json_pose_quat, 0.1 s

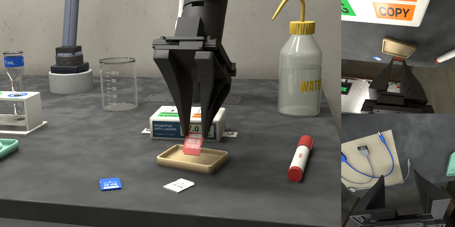R 398 -294 121, -1 -2 -100, 2 100 -2, 75. L 422 374 47, 54 -7 -84, 15 99 1, 24. Camera 999 482 224, -94 -23 -26, -23 97 -3
{"right": {"position": [0.398, -0.294, 0.121], "rotation": [0.003, -0.010, -1.000, 0.008], "gripper": 0.075}, "left": {"position": [0.422, 0.374, 0.047], "rotation": [0.285, 0.071, 0.956, -0.015], "gripper": 0.024}}

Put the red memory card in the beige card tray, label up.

{"left": {"position": [0.424, 0.372, 0.040], "rotation": [0.288, 0.102, 0.952, -0.027], "gripper": 0.022}}
